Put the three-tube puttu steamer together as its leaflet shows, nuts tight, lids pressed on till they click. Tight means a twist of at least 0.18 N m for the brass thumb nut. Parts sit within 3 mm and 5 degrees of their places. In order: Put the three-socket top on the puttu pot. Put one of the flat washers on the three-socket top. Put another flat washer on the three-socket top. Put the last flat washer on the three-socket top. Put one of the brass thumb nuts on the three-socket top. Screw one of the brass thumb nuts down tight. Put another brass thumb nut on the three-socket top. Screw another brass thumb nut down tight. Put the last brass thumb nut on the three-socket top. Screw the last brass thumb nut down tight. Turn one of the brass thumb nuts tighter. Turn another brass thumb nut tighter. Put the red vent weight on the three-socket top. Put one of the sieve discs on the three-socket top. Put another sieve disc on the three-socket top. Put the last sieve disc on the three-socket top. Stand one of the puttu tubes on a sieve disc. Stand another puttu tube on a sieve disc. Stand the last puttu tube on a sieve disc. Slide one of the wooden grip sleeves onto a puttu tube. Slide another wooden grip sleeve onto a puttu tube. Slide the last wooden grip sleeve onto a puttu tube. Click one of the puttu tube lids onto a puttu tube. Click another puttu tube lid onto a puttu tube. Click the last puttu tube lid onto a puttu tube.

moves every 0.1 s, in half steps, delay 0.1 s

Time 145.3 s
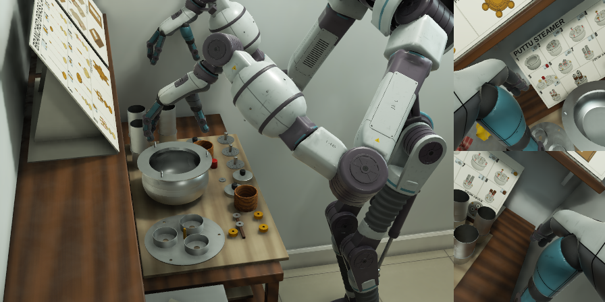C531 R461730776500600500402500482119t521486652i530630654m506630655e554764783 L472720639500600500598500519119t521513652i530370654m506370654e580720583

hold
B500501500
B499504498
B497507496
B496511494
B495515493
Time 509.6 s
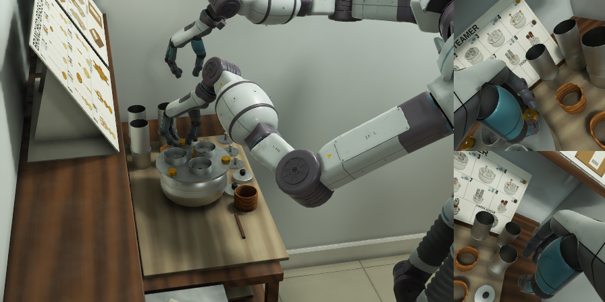C531 R473726743500600500400500507032t521531653i534584655m509584654e602688790 L471758690500600499599500487013t522459653i534426654m508425654e549726585

L499498497503592499500t503471489i497515495m500512495
L499498497503592499500t503468487i497517494m499514494
L499498497503586499500
L498498499503556499500t501470488m499512494e487474474
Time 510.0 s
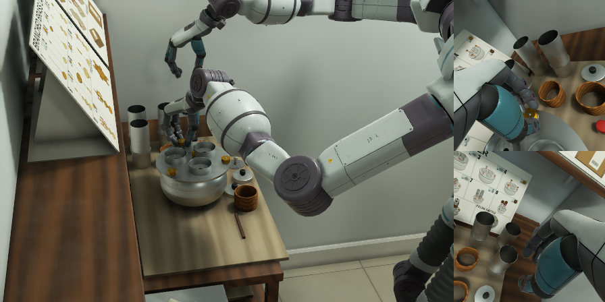C531 R473726742500600500400500507032t521531653i534584655m509584654e602688790 L471758690499600499573500432012t525458653i535425655m508426653e547721574

Lt499472489i496517494m500511495
Lt498473489i496516494m500509496
Lt498474490
Lt497475490i497515494m500508496
L498498499500514500500t497476491i497515495
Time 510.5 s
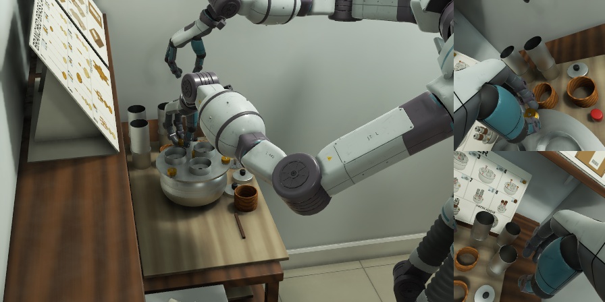C531 R473726743500600500400500507032t521531653i534584655m509584654e602688790 L471758690499600500566500425013t525459653i534424655m508426653e546719573

L498498499500534500500
L498498499500538500500t497475491
hold
L499498502501508498500
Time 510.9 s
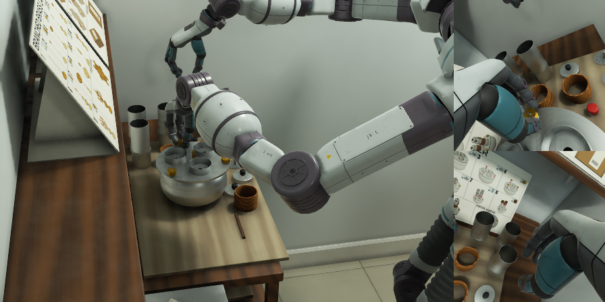C531 R473726743500600500400500507032t521531653i534584655m509584654e602688790 L471758690499600500551500414013t526459653i534424655m508426653e545717573

Lt495476491m500508497
hold
L500498500500506500500
L498498499500524500500
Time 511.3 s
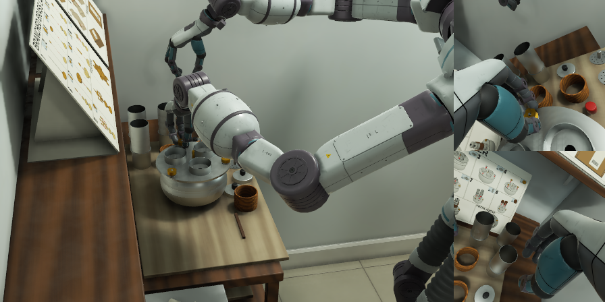C531 R473726743500600500400500507032t521531653i534584655m509584654e602688790 L471758690500600500551500414013t526459653i534424655m508426654e545717573

L497498501500540500500t494476491m500507496
L497498501500532500500
L497498501500516500500t493477491m501507497
hold
